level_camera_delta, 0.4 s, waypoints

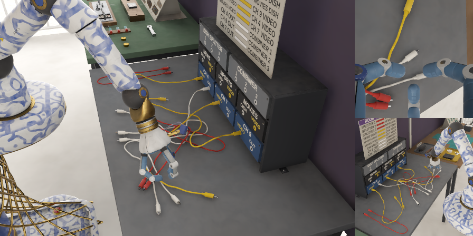R -32 738 691, 34 84 -43, -39 -28 -87, 29, tips 0 -22 133, 20 11 133, -19 11 133. Base. Camera 1628, 0 60 80, 100 1 0

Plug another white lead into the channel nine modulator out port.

R501403500500500500501t500500500i501500500m499500500
